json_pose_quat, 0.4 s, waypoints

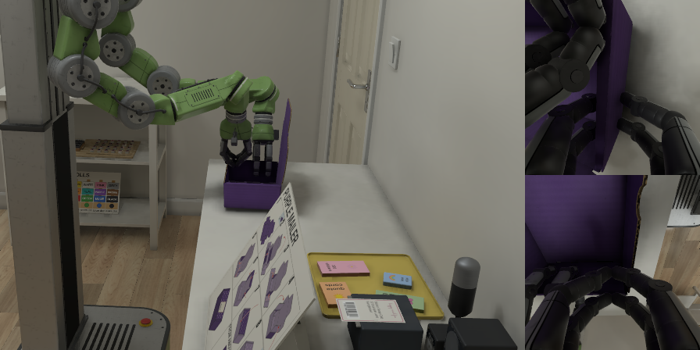R 425 101 80, 1 32 -95, -100 -1 -1, 0, tips 18 -7 146, 18 6 146, -18 5 145, -18 -7 145. L 508 121 34, 2 -37 -93, -5 93 -37, 7, tips 18 15 145, 18 -7 144, -18 -9 145, -18 13 145. Base. Camera 473 -1681 689, 2 94 -34, 100 0 5
{"right": {"position": [0.425, 0.101, 0.080], "rotation": [0.118, -0.702, 0.694, 0.111], "gripper": 0.000, "thumb": [0.018, -0.007, 0.146], "index": [0.018, 0.006, 0.146], "middle": [-0.018, 0.005, 0.145], "ring": [-0.018, -0.007, 0.145]}, "left": {"position": [0.508, 0.121, 0.034], "rotation": [0.005, -0.025, 0.982, -0.189], "gripper": 0.007, "thumb": [0.018, 0.015, 0.145], "index": [0.018, -0.007, 0.144], "middle": [-0.018, -0.009, 0.145], "ring": [-0.018, 0.013, 0.145]}, "base": [0.000, 0.000, 0.000]}

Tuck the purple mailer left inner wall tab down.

{"right": {"position": [0.419, 0.097, 0.052], "rotation": [0.111, -0.701, 0.696, 0.109], "gripper": 0.001, "thumb": [0.018, -0.004, 0.144], "index": [0.018, 0.002, 0.145], "middle": [-0.018, 0.001, 0.144], "ring": [-0.018, -0.004, 0.144]}, "left": {"position": [0.508, 0.120, 0.032], "rotation": [0.004, -0.025, 0.981, -0.191], "gripper": 0.000, "thumb": [0.018, 0.012, 0.145], "index": [0.018, 0.002, 0.140], "middle": [-0.018, 0.001, 0.141], "ring": [-0.018, 0.004, 0.142]}}
